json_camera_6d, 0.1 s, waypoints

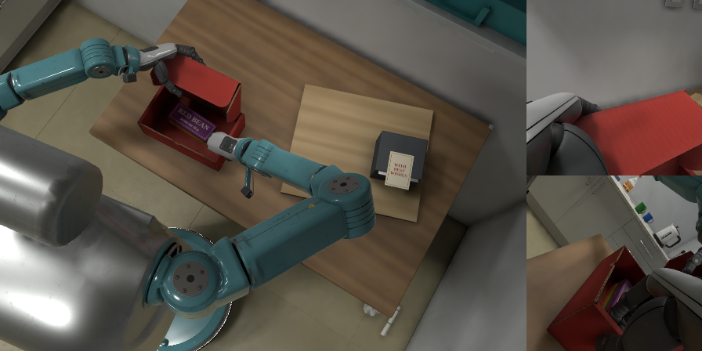R -104 -66 1328, -6 4 100, -87 -49 -3, 4, tips 15 36 124, 21 54 125, 3 55 126. L -182 -237 1262, 58 52 62, -56 81 -15, 71, tips 14 -5 124, 21 -94 125, 4 -88 125. Base. Camera 1328, 0 -27 -96
{"right": {"position": [-0.104, -0.066, 1.328], "rotation": [-0.486, 0.872, -0.067, -0.872, -0.488, -0.032], "gripper": 0.004, "thumb": [0.015, 0.036, 0.124], "index": [0.021, 0.054, 0.125], "middle": [0.003, 0.055, 0.126]}, "left": {"position": [-0.182, -0.237, 1.262], "rotation": [0.583, 0.265, -0.768, -0.564, 0.812, -0.148], "gripper": 0.071, "thumb": [0.014, -0.005, 0.124], "index": [0.021, -0.094, 0.125], "middle": [0.004, -0.088, 0.125]}, "base": [0.000, 0.000, 0.000]}

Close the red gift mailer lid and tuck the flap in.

{"right": {"position": [-0.104, -0.066, 1.328], "rotation": [-0.482, 0.874, -0.062, -0.874, -0.485, -0.037], "gripper": 0.000, "thumb": [0.019, 0.064, 0.112], "index": [0.020, 0.036, 0.117], "middle": [0.004, 0.044, 0.121]}, "left": {"position": [-0.183, -0.232, 1.262], "rotation": [0.582, 0.258, -0.771, -0.570, 0.806, -0.160], "gripper": 0.096, "thumb": [0.016, 0.017, 0.121], "index": [0.021, -0.110, 0.122], "middle": [0.004, -0.112, 0.123]}, "base": [-0.001, 0.000, 0.000]}
